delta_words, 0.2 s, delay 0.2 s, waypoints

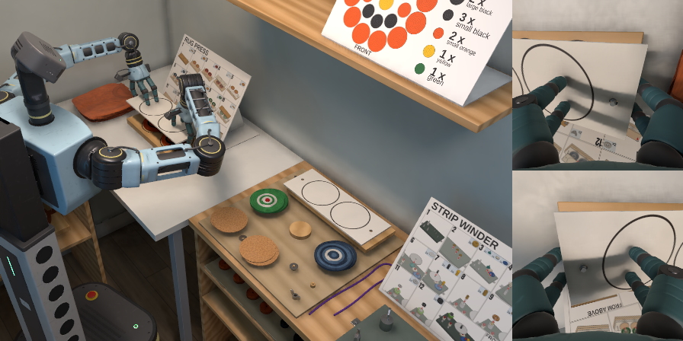R -233 1146 1651, -16 96 24, -61 -28 74, 77, tips 19 -47 131, 19 46 131, -19 46 131, -19 -48 131. L -401 1151 1860, 23 94 -24, -59 33 74, 77, tips 19 48 131, 19 -45 131, -19 -45 131, -19 48 131. Base. Camera 1257, 1 63 78, 100 -1 0

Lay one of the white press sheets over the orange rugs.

R down 21 tipaway 1 close 1t500502500i500500500m500500500r500503500 L right 1 down 21 near 1 tipaway 0 close 1t500498500i500500500m500500500r500497501 B501501500
